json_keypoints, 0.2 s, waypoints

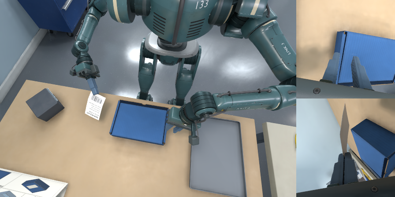R 346 -301 167, 80 51 -32, -43 11 -90, 0. L 446 50 161, 18 -27 -95, -5 -96 27, 24. Base. Camera 599 -21 757, -41 -7 -91, -18 98 1
{"right": {"points": [250.5, -362.5, 205.6, 350.4, -302.0, 176.3, 341.7, -299.8, 158.3]}, "left": {"points": [424.7, 83.0, 274.0, 444.8, 28.9, 166.4, 447.1, 71.2, 154.6]}, "base": [0.0, 0.0, 0.000]}

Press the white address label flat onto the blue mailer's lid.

{"right": {"points": [262.0, -313.7, 205.1, 356.6, -245.5, 175.3, 347.7, -243.9, 157.5]}, "left": {"points": [427.3, 77.4, 274.9, 447.1, 26.1, 166.0, 449.0, 68.7, 155.2]}}
